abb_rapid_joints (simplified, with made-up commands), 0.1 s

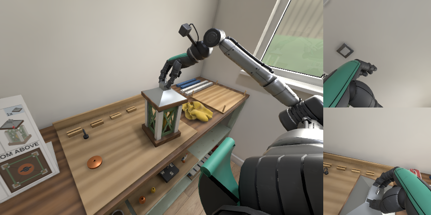R joints 137 101 -105 111 94 -74 33, 439 -422 293, 8 39 -92, 97 -24 -1, 31, tips 13 31 127, 22 76 128, 3 77 128, -10 40 66, -22 39 60. L joints 35 46 26 113 96 -66 69, 465 295 500, 22 -97 2, -97 -22 -8, 96, tips 15 12 123, 21 -106 124, 4 -106 125, -13 -107 122, -28 -104 102. Torso joints 265. Base. Head -44 30. Camera 111 -63 498, 57 -60 -56, -69 -72 7
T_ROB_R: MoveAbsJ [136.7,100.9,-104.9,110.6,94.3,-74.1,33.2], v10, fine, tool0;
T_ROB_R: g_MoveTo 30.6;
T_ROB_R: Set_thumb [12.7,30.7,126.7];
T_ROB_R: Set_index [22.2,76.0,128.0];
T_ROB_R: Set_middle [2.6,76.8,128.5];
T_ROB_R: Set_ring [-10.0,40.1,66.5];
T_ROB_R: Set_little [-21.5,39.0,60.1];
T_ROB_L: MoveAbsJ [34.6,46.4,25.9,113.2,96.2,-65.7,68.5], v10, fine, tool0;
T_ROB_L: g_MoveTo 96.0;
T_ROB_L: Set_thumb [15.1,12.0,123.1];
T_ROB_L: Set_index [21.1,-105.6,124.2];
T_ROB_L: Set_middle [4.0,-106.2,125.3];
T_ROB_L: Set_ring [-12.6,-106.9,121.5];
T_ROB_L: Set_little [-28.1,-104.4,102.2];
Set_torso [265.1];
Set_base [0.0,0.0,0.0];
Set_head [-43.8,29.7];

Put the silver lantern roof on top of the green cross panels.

T_ROB_R: MoveAbsJ [136.6,101.2,-104.9,111.0,94.2,-73.9,33.3], v20, fine, tool0;
T_ROB_R: g_MoveTo 15.8;
T_ROB_R: Set_thumb [14.1,54.7,119.7];
T_ROB_R: Set_index [21.8,66.4,126.8];
T_ROB_R: Set_middle [3.4,64.9,125.6];
T_ROB_R: Set_ring [-10.1,40.4,65.9];
T_ROB_R: Set_little [-20.9,38.7,59.8];
T_ROB_L: MoveAbsJ [34.6,46.3,26.0,113.3,96.2,-65.7,68.5], v10, fine, tool0;
Set_base [0.0,-0.1,0.0];
Set_head [-43.7,29.7];
